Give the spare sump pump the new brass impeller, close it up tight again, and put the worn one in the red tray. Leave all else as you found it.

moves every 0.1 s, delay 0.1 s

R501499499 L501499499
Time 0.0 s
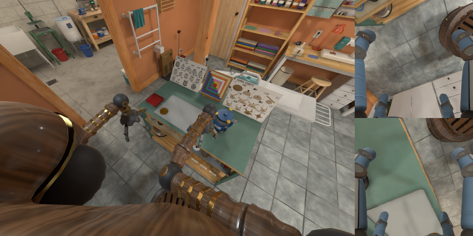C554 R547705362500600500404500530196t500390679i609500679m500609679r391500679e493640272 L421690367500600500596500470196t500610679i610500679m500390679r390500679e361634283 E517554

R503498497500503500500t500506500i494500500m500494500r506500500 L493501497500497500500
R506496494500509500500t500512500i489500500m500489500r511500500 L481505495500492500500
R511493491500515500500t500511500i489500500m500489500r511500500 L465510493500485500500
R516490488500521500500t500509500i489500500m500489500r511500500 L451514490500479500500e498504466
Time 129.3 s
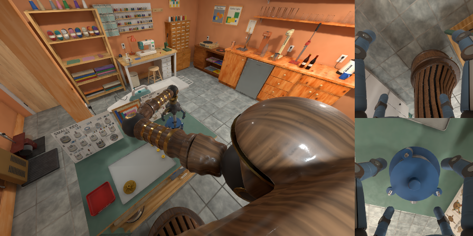C546 R491687431500600499485501599150t500415679i585500679m500585679r416500679e453599336 L383731151500600500424500566196t500610679i610500679m500390679r390500679e485646137 E464546

hold
hold
R501499499
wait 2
R501508499
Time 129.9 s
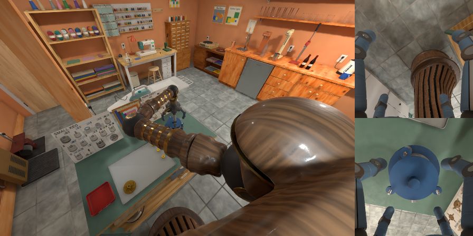C546 R492687431501600500486500599150t500415679i585500679m500585679r416500679e453600336 L383731151500600500424500566196t500610679i610500679m500390679r390500679e485646137 E464546

R501518499
R502527500e506511502
R502531500e508513504
R502531499500500501500e508514502
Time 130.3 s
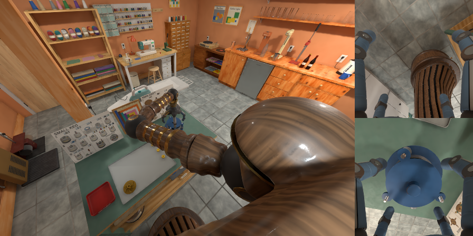C546 R492696431501600500486500599150t500415679i585500679m500585679r416500679e454603337 L383731151500600500424500566196t500610679i610500679m500390679r390500679e485646137 E464546

R501528500e508513502
R501521499
R501514499
hold
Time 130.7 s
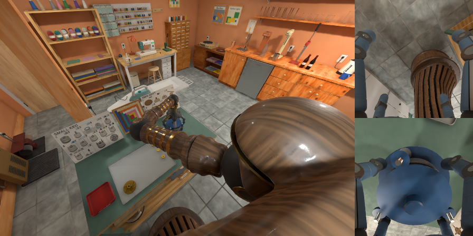C546 R492707431500600499486501599150t500415679i585500679m500585679r416500679e458609337 L383731151500600500424500566196t500610679i610500679m500390679r390500679e485646137 E464546

R501501499
Rt500504500i498500500m500498500r502500500
Rt500510500i492500500m500492500r507500500
Rt500513500i489500500m500488500r511500500
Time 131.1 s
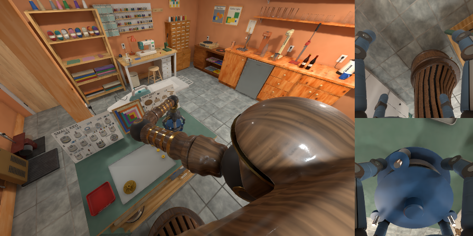C546 R492708431500600500486500599147t500417679i584500679m500584679r417500679e458610337 L383731151500600500424500566196t500610679i610500679m500390679r390500679e485646137 E464546

Rt500509500i489500500m500488500r511500500
Rt500505500i488500500m500489500r511500500
Rt500491500i495500500m500500499r505500500
Rt500496500i495500500m500495500r505500500
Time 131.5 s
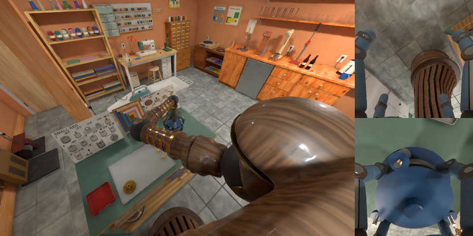C546 R492708431500600500486500599127t500427679i573500679m500573679r427500679e458610337 L383731151500600500424500566196t500610679i610500679m500390679r390500679e485646137 E464546

Rt500506499i483500498m500482498r517500498
Rt500519498i471500495m500470495r529500495
Rt500519498i467500494m500468494r533501494
hold
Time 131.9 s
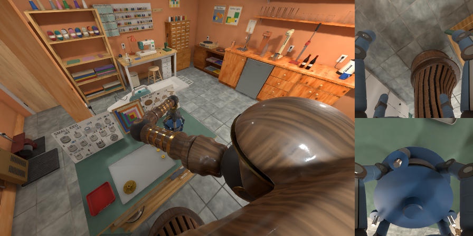C546 R492709431500600500486500599124t500427679i571499679m500570679r429499679e458610337 L383731151500600500424500566196t500610679i610500679m500390679r390500679e485646137 E464546

Rr532502494
hold
Ri468501494
hold
R501497499
R501486499
R501472500
R501457499e490479500
R502446499e489473502
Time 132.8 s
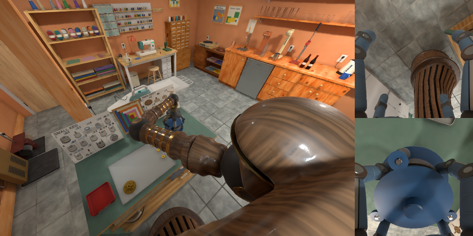C546 R492704431500600500486500599124t500427679i571499679m500570679r429499679e457608336 L383731150500600500424500566196t500610679i610500679m500390679r390500679e486646136 E464546

R508446499e492475504
R518454500e497480506
R534473500e506490513
R548490501e514499519
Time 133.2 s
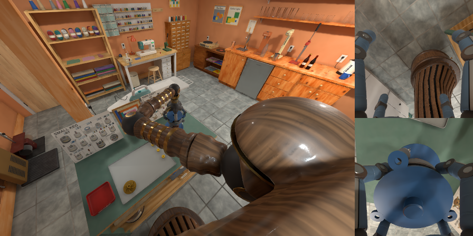C546 R495682431500600500486500599124t500427679i571499679m500570679r429499679e453597337 L383731151500600500424500566196t500610679i610500679m500390679r390500679e486646137 E464546

R555501501e518505521
R554503501e520506522
R553503500e521505522
R552503500e523506522
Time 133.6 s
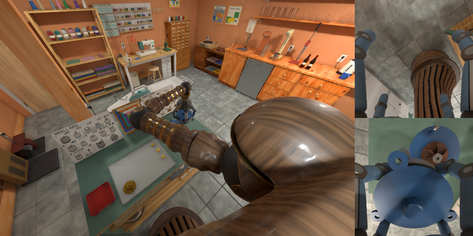C546 R516681431499600500485500599124t500427679i571499679m500570679r429499679e460598345 L383731151500600500425500566196t500610679i610500679m500390679r390500679e485646136 E464546

R551508499e525509521
R548515499e526512519
R539527500e524516514
R529537500e522521509
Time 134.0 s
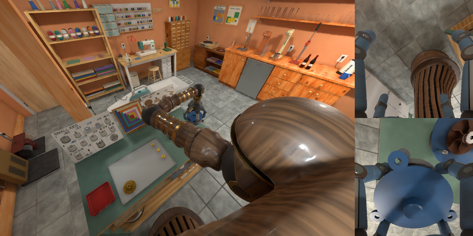C546 R539686431499600499485501599124t500427679i571499679m500570679r429499679e471602355 L383731151500600500424500566196t500610679i610500679m500390679r390500679e485646137 E464546

R522544499i468502494r532503494e521524505
R518546499e520525502
R516547499e520524501
R515547498e521523501
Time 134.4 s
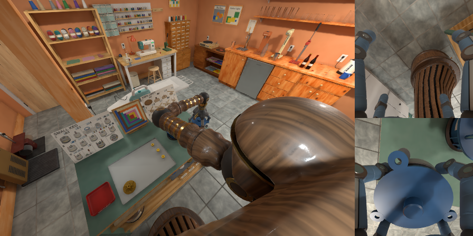C546 R549706432499600499485501599124t500427679i571499679m500570679r429499679e481612358 L383730151500600500424500566196t500610679i610500679m500390679r390500679e485646136 E464546

R514547499e522523500
R512545499e522522500
R508539499e519518499
R503531499e514514498
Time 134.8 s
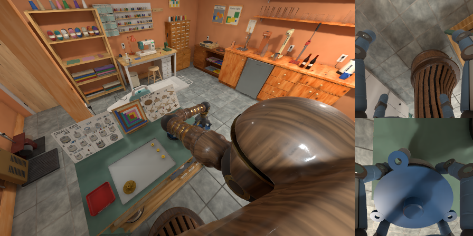C546 R556728432500600499486501599124t500427679i571499679m500570679r429499679e491622359 L383730151500600500424500566196t500610679i610500679m500390679r390500679e485646136 E464546

R500521499e509510498
R499512498e504506498
R499503499
Ri468503494
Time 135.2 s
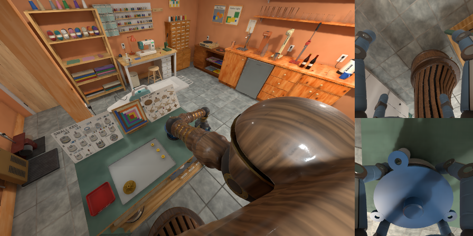C546 R557739432500600499486501599124t500427679i571499679m500570679r429499679e496627358 L383730151500600500424500566196t500610679i610500679m500390679r390500679e485646136 E464546

hold
hold
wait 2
R499497498
hold
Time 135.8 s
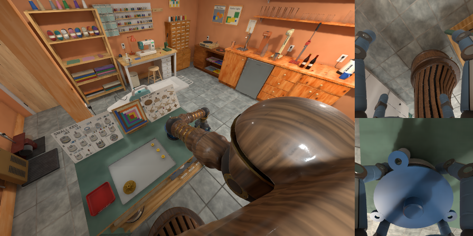C546 R556740432500600500486500599124t500427679i571500679m500570679r429499679e496627358 L383731151500600500424500566196t500610679i610500679m500390679r390500679e485646136 E464546

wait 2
R501498499t500508499i484502498m500484498r516502498
Rt500499500i499500500m500499500r500500501
Ri501500500m500501500r499500500
R500498499t500499500i501500500m500501500r499500500
Rt500498500i501500500m500501500r498500500
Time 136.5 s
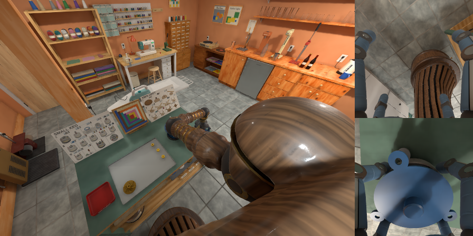C546 R556739432500600500486500599129t500425679i574499679m500573679r426499679e496627358 L383731151500600500424500566196t500610679i610500679m500390679r390500679e485646137 E464546

Rt500497500i502500500m500502500r498500500
Rt500491500i509500500m500510500r491501500
Rt500493500i509500500m500510500
hold
Ri502501500m500503500
hold
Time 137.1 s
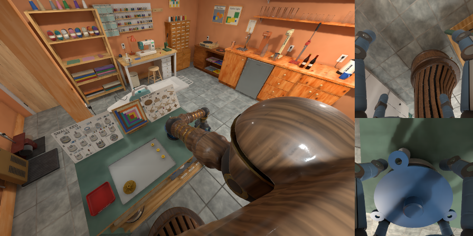C546 R556739432500600500486500599146t500417679i583499679m500583679r418500679e496627358 L383731151500600500424500566196t500610679i610500679m500390679r390500679e485646137 E464546

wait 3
R500498499
hold
R500496499
R500490499
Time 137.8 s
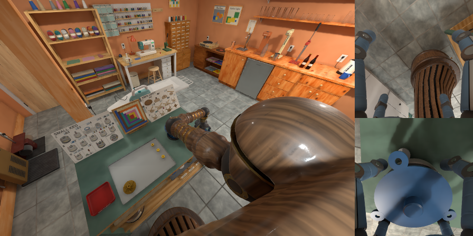C546 R556739432500600500486500599147t500417679i583500679m500583679r418500679e496627358 L383731151500600500424500566196t500610679i610500679m500390679r390500679e485646137 E464546

R500482499
R501474499
R501468499e488485503
R500463499e487482504
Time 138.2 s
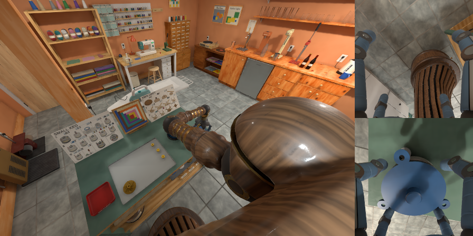C546 R556730431500600500486500599147t500417679i583500679m500583679r418500679e493625358 L383731151500600500424500566196t500610679i610500679m500390679r390500679e485646137 E464546

R498461500500501500500t500507500i495500500m500494500r505500500e486482503
R494462500499503500500t500513500i489500500m500489500r510500500e485482502
R489465499499510500500t500512500i489500500m500488500r511500500e484481501
R485468499499522500500i488500500m500488500r511500500e482477500
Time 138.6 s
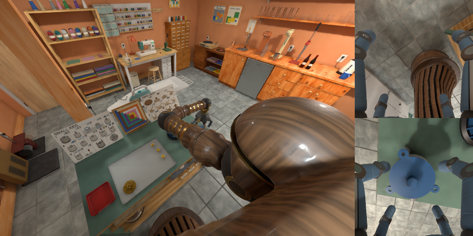C546 R554713432500600500490500599130t500426679i576500679m500576679r424500679e486617359 L383730151500600500425500566196t500610679i610500679m500390679r390500679e485646137 E464546

R482469499499531500500t500503500i488500500m500488500r512500500e481474500
R479469499500533500500t500507500i488500500m500488500r512500500e480475498
R476469499500533500500t500511500i488500500m500488500r512500500e479474496
R476469499499533500500t500512500i488500500m500488500r512500500e481475496
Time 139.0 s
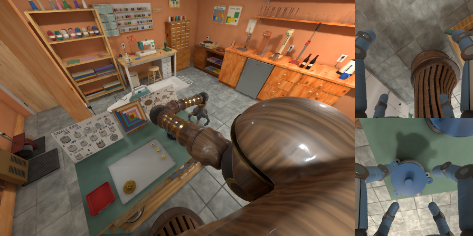C546 R546700431500600500535500594109t500434679i562500679m500562679r437500679e477606358 L383731151500600500424500566196t500610679i610500679m500390679r390500679e485646137 E464546

R475471499499533500500t500512500i488500500m500488500r513500500e482474496
R474476499500533500500t500512500i487500500m500488500r513500500
R474482499500533500500t500512500i487500500m500488500r513500500
R477488499499533500500t500512500i487500500m500488500r513500500
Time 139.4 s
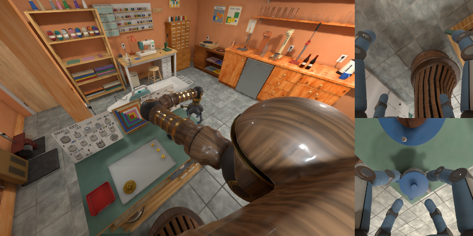C546 R534689431500600500576500565079t500450679i548500679m500548679r452500679e468595356 L383731151500600500424500566196t500610679i610500679m500390679r390500679e485646137 E464546

R478491499500533500500t500512500i487500500m500488500r513500500e489486494
R478494499500533500500t500512500i487500500m500487500r513500500e489485494
R477496499500533501500t500512500i494500499m500494500r507500499
R477497499500533501500t500505500i495500499m500494499r506500499
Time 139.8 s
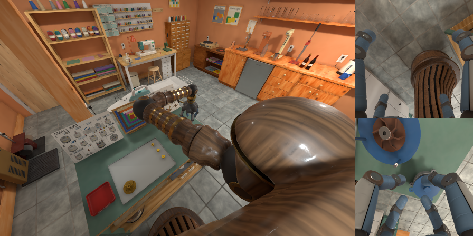C546 R524685431500600500598500519049t500465679i532500680m500533679r467500680e463589352 L383731151500600500425500566196t500610679i610500679m500390679r390500679e485646137 E464546

R476496500500533500500t500505500m500496500
R476497499500533500500t500504498i491500497m500491497r509500497e490491491
R477497499500533500500t500502500i499500500m500498500r501500500e491490492
R476497499500533500500e492492493
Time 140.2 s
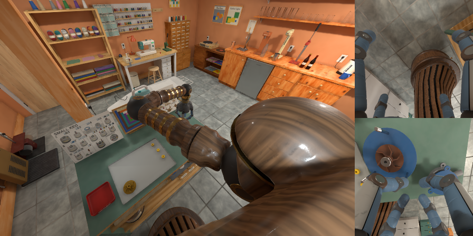C546 R513684431500600500595500469035t500472678i527500677m500527678r474500678e458586348 L383731151500600500424500566196t500610679i610500679m500390679r390500679e485646137 E464546

R476497499500533500500e491494491
R477497499500533500500e492493492
R478497499500533500500
R479498499500534500500
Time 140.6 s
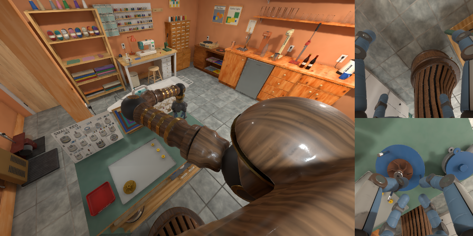C546 R502683431500600500568500427038t500471679i529500678m500528679r472500679e455582345 L383731151500600500425500566196t500610679i610500679m500390679r390500679e485646137 E464546

R482500499500532500500
R486502499500528500500e497496497
R489505500501521501500e498497498
R489508500501512501500
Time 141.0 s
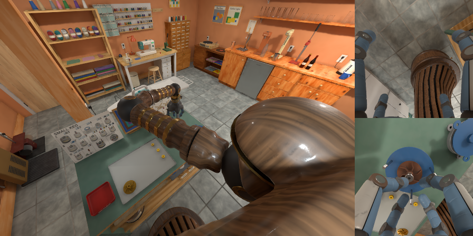C546 R495684431500600500529500404038t500471679i529500678m500528679r472500679e452581342 L383731151500600500424500566196t500610679i610500679m500390679r390500679e486646137 E464546

R492510499
R496509499
R499506500
R501503500500500500500
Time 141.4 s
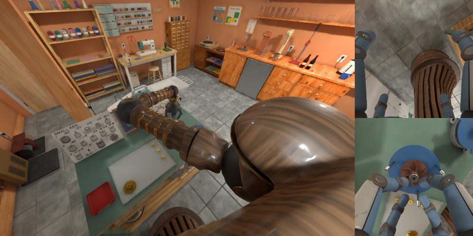C546 R491688431500600500522500402038t500471679i529500678m500528679r472500679e452583341 L383731151500600500424500566196t500610679i610500679m500390679r390500679e486646137 E464546

hold
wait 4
R502500500
hold
hold
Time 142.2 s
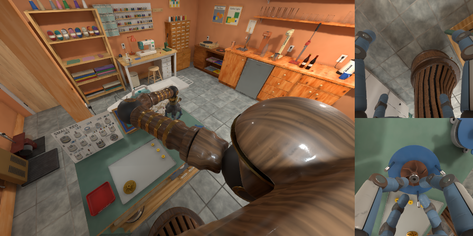C546 R491688431500600500522500402038t500471679i529500678m500528679r472500679e452583341 L383731151500600500424500566196t500610679i610500679m500390679r390500679e486646137 E464546

hold
R502504499500505500500
R502510499500511500500
R502514499500514500500
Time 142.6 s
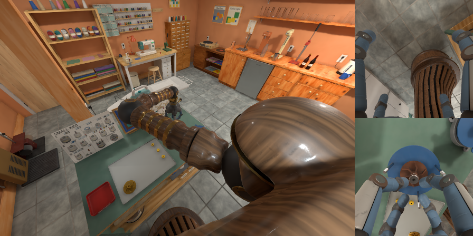C546 R492690431500600500517500401038t500471679i529500678m500528679r472500679e452584341 L383731151500600500424500566196t500610679i610500679m500390679r390500679e486646137 E464546

R501515500500516500500
R501515500500517501500e504506503
R501515500500517501500e504504503
R501515500500516500500e504508502
